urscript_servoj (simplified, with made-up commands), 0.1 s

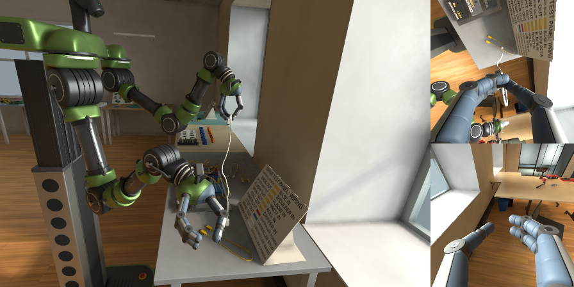R joints 37 8 127 -1 -63 100, 472 -634 426, 15 -93 -35, -98 -20 9, 24, tips 0 -21 145, 12 20 146, -12 20 147. L joints -29 56 96 4 -106 -166, 608 -117 560, 0 -22 -97, 92 -37 9, 0, tips 0 10 144, 12 2 140, -12 -14 146. Torso joints 751. Base. Camera 434 -980 738, 13 94 -32, 99 -12 5
right: servoj([0.6536, 0.1362, 2.2102, -0.0115, -1.1012, 1.7418])
right: rq_move(206)
right: set_thumb([0.000, -0.021, 0.145])
right: set_index([0.012, 0.020, 0.146])
right: set_middle([-0.012, 0.020, 0.147])
left: servoj([-0.5143, 0.9813, 1.6732, 0.0676, -1.8451, -2.8962])
left: rq_move(255)
left: set_thumb([0.000, 0.010, 0.144])
left: set_index([0.012, 0.002, 0.140])
left: set_middle([-0.012, -0.014, 0.146])
set_torso([0.751])
set_base([0.000, 0.000, 0.0000])

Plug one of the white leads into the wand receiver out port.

right: servoj([0.6449, 0.1344, 2.2165, -0.0216, -1.1043, 1.7467])
left: servoj([-0.5065, 0.9789, 1.6792, 0.0757, -1.8476, -2.8970])
left: set_thumb([0.000, -0.008, 0.136])
left: set_index([0.012, 0.007, 0.138])
left: set_middle([-0.012, 0.016, 0.129])
set_base([0.002, 0.010, -0.0110])
